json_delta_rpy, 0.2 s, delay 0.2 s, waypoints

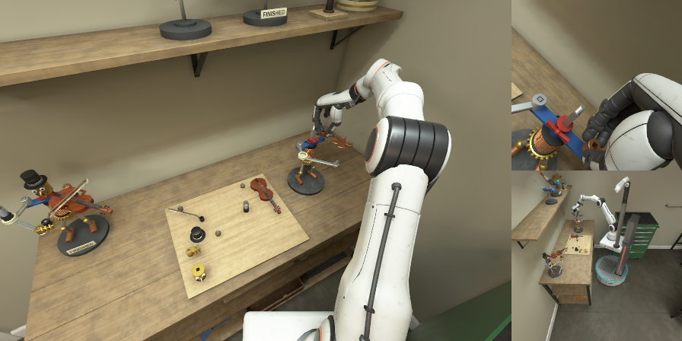R 792 -117 256, 1 -1 -100, 77 64 0, 10, tips 21 49 176, 34 78 178, 9 81 178, -15 61 79, -31 59 72. Base. Head 0 45. Camera 24 155 803, 71 0 -71, 0 -100 0

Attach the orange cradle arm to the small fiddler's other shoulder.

{"arm": {"position": {"x": -0.7, "y": -0.2, "z": -10.3}, "rotation": {"roll": -0.1, "pitch": 0.1, "yaw": 0.0}, "grip": 0.00, "thumb": {"thumb_x": 2.5, "thumb_y": 32.3, "thumb_z": -12.1}, "index": {"index_x": -3.6, "index_y": -13.9, "index_z": -5.8}, "middle": {"middle_x": -2.0, "middle_y": -21.0, "middle_z": -11.0}, "ring": {"ring_x": -0.4, "ring_y": 0.4, "ring_z": -0.5}, "little": {"little_x": 1.2, "little_y": -0.9, "little_z": 1.4}}, "base": {"forward": 0.4, "left": -0.2, "turn_left": 0.0}, "head": {"pan": 0.2, "tilt": -0.5}}
